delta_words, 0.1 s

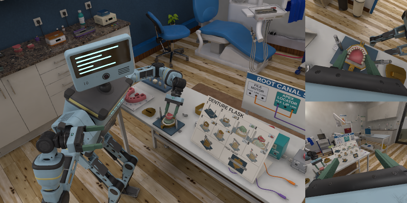R -278 695 704, 99 7 12, 13 -13 -98, 110. L 17 1036 1210, -34 76 -55, -84 1 54, 53. Base. Camera 1969, -6 61 79, 100 9 0

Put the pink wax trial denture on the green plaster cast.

R right 0 L left 8 down 5 near 1 cw 1 close 10 B500500500
